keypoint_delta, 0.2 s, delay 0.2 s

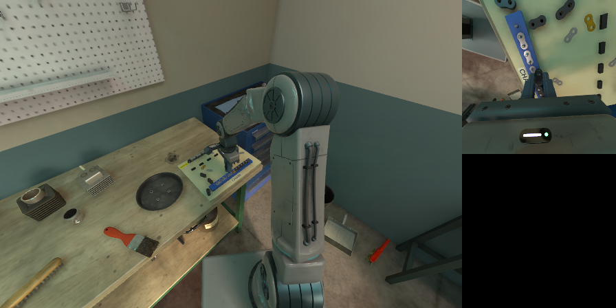R -13 577 505, 0 100 1, -51 -1 86, 14. Base. Camera 643, 0 70 72, 100 0 0

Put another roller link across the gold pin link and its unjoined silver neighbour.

R519504502496500514504500484 B500500500
